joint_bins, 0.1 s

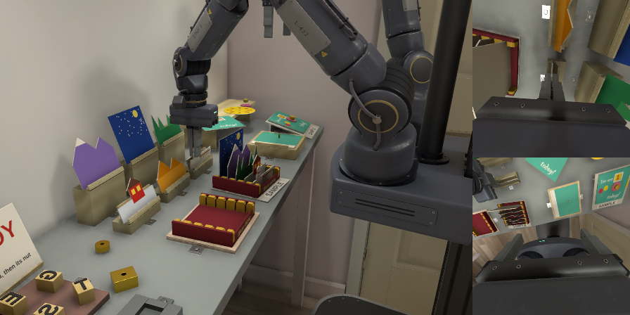R joints -37 21 9 82 -17 91 47, 373 -14 1151, 0 0 -100, 0 -100 0, 110. L joints 5 39 9 97 -34 51 -57, 491 208 867, 0 0 -100, 99 15 0, 1. Torso joints 495. Camera -55 980 1203, 45 -82 -35, -87 -49 1

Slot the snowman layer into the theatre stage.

128 128 128 128 128 128 128 255 127 124 130 127 130 133 127 1 128
